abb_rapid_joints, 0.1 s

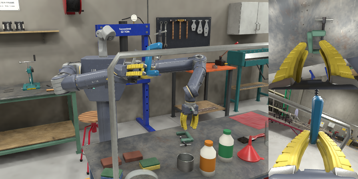R joints 91 -8 -78 74 6 -55 85, 754 305 539, 82 53 21, 48 -84 26, 19. L joints 54 101 -76 125 -119 82 16, 299 564 86, -1 -2 -100, 24 -97 2, 38. Camera 1663 285 704, -97 -4 -26, -4 100 -3
T_ROB_R: MoveAbsJ [90.5,-7.6,-78.2,73.8,6.2,-55.3,84.7], vmax, fine, tool0;
T_ROB_R: g_MoveTo 19.4;
T_ROB_L: MoveAbsJ [54.3,101.2,-76.2,125.0,-119.1,81.5,15.8], vmax, fine, tool0;
T_ROB_L: g_MoveTo 37.7;

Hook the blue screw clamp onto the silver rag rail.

T_ROB_R: MoveAbsJ [88.7,-9.6,-72.7,70.0,1.3,-51.9,91.6], vmax, fine, tool0;
T_ROB_R: g_MoveTo 3.4;
T_ROB_L: MoveAbsJ [52.7,102.9,-79.1,125.4,-120.2,76.6,12.3], vmax, fine, tool0;
T_ROB_L: g_MoveTo 36.9;
